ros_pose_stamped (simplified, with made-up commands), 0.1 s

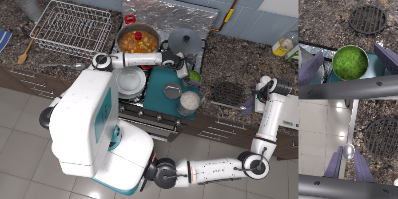R 487 -500 215, 0 0 -100, 98 17 0, 27. L 614 -214 154, 37 -60 -71, -85 -53 0, 128. Base. Camera 8 -163 1093, 35 12 -93, 41 -91 4
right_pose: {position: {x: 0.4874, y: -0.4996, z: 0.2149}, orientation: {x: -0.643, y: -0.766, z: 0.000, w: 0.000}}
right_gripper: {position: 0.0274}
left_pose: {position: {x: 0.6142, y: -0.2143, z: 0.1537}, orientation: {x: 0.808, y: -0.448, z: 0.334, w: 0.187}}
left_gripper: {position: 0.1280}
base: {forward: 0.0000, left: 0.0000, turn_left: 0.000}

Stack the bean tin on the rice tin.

right_pose: {position: {x: 0.4872, y: -0.4994, z: 0.2153}, orientation: {x: -0.643, y: -0.766, z: 0.000, w: 0.000}}
right_gripper: {position: 0.0000}
left_pose: {position: {x: 0.6136, y: -0.2139, z: 0.1534}, orientation: {x: 0.808, y: -0.447, z: 0.336, w: 0.186}}
